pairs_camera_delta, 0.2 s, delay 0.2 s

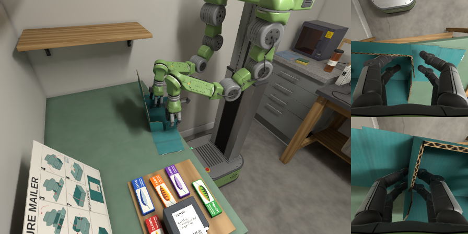R -130 -73 1197, -19 80 57, 44 59 -68, 0, tips 18 -7 146, 18 7 145, -18 6 145, -18 -8 146. L -17 24 1029, -5 77 64, 31 62 -72, 40, tips 18 28 147, 18 -28 146, -18 -28 147, -18 28 147. Base. Camera 1550, 4 -77 -64

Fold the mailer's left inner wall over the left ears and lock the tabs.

R: position x=+1 y=+7 z=+8 rotation rx=+0.1 ry=+0.2 rz=-0.4 grip=+1 thumb thumb_x=+0 thumb_y=+13 thumb_z=-6 index index_x=+0 index_y=-17 index_z=-8 middle middle_x=+0 middle_y=-16 middle_z=-8 ring ring_x=+0 ring_y=+19 ring_z=-9 | L: position x=+23 y=-12 z=+17 rotation rx=+0.6 ry=-6.0 rz=-5.5 grip=+1 index index_x=+0 index_y=-1 index_z=+0 middle middle_x=+0 middle_y=+0 middle_z=+0 ring ring_x=+0 ring_y=+0 ring_z=+0
